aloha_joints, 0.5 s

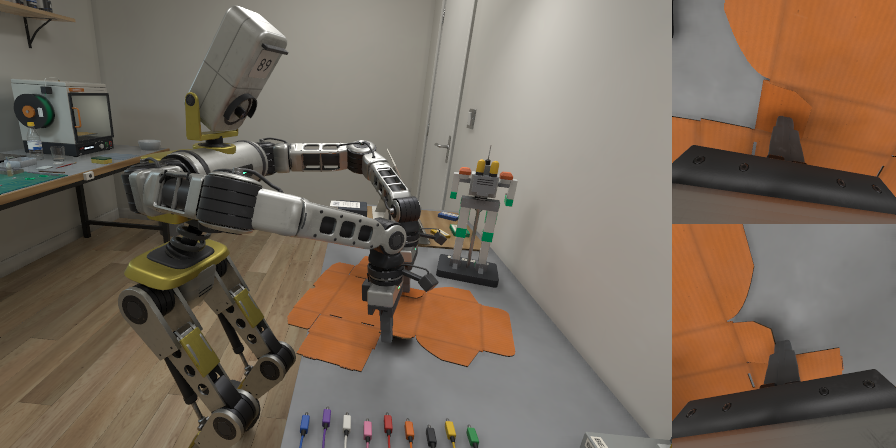R joints 100 27 -114 80 -83 69 -130, 540 -150 37, 12 -1 -99, 1 -100 1, 0. L joints 96 21 -111 77 -86 69 -124, 537 102 21, 12 0 -99, 1 -100 0, 0. Torso joints 310. Base. Camera 637 -804 488, -30 90 -33, 94 34 6
[1.681, 0.370, -1.944, 1.352, -1.494, 1.202, -2.159, 0.00, 1.748, 0.475, -1.995, 1.394, -1.451, 1.197, -2.266, 0.00, 0.310, 0.000, 0.000, 0.000]

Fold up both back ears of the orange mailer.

[1.659, 0.361, -1.954, 1.338, -1.504, 1.182, -2.161, 0.00, 1.797, 0.361, -1.966, 1.344, -1.388, 1.250, -2.218, 0.00, 0.309, 0.000, 0.000, 0.000]
